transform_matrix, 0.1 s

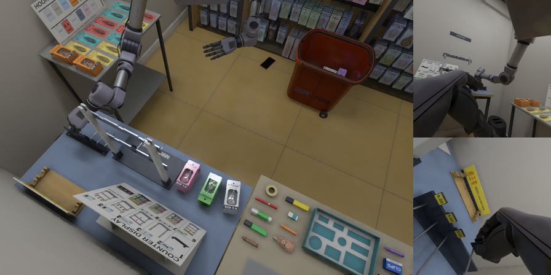R 541 -578 104, -7 -59 -80, 89 -40 22, 8, tips 15 35 124, 21 59 126, 5 58 125, -12 42 57, -27 39 52. L 81 38 142, -17 -87 -46, -76 41 -50, 96, tips 15 12 123, 26 -105 124, 5 -106 125, -16 -106 122, -40 -102 103. Base. Camera 1135 -5 1072, -48 1 -88, 3 100 -1
right matrix: 0.446 0.892 -0.067 0.541 0.701 -0.395 -0.594 -0.578 -0.556 0.218 -0.802 0.104; gripper: 0.008; thumb: 0.015 0.035 0.124; index: 0.021 0.059 0.126; middle: 0.005 0.058 0.125; ring: -0.012 0.042 0.057; little: -0.027 0.039 0.052
left matrix: -0.624 -0.764 -0.165 0.081 -0.268 0.407 -0.873 0.038 0.734 -0.501 -0.459 0.142; gripper: 0.096; thumb: 0.015 0.012 0.123; index: 0.026 -0.105 0.124; middle: 0.005 -0.106 0.125; ring: -0.016 -0.106 0.122; little: -0.040 -0.102 0.103
base: 0.000 0.000 0.000

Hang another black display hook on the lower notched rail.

right matrix: 0.460 0.884 -0.089 0.539 0.680 -0.415 -0.605 -0.547 -0.572 0.218 -0.791 0.131; gripper: 0.000; thumb: 0.016 0.049 0.119; index: 0.021 0.051 0.123; middle: 0.005 0.051 0.122; ring: -0.012 0.042 0.056; little: -0.027 0.040 0.051
left matrix: -0.624 -0.764 -0.165 0.081 -0.268 0.407 -0.873 0.039 0.734 -0.501 -0.459 0.142
